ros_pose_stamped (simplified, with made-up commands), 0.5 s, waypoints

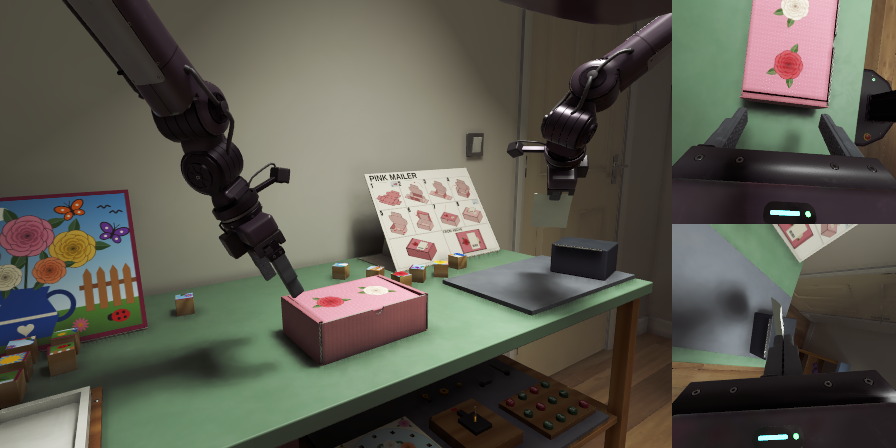R 416 -504 223, 46 -61 -65, 38 -53 76, 0. L 485 121 129, 4 -45 -89, -100 -5 -2, 90. Base. Camera -93 346 323, 85 -49 -17, -50 -86 -3
right_pose: {position: {x: 0.4160, y: -0.5040, z: 0.2233}, orientation: {x: 0.863, y: 0.283, z: 0.134, w: 0.396}}
right_gripper: {position: 0.0000}
left_pose: {position: {x: 0.4846, y: 0.1215, z: 0.1288}, orientation: {x: 0.704, y: -0.672, z: 0.173, w: 0.153}}
left_gripper: {position: 0.0901}
base: {forward: 0.0000, left: 0.0000, turn_left: 0.000}

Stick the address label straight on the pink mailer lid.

right_pose: {position: {x: 0.4205, y: -0.3658, z: 0.2147}, orientation: {x: 0.714, y: 0.469, z: 0.301, w: 0.423}}
left_pose: {position: {x: 0.4840, y: 0.1210, z: 0.1291}, orientation: {x: 0.703, y: -0.672, z: 0.173, w: 0.152}}
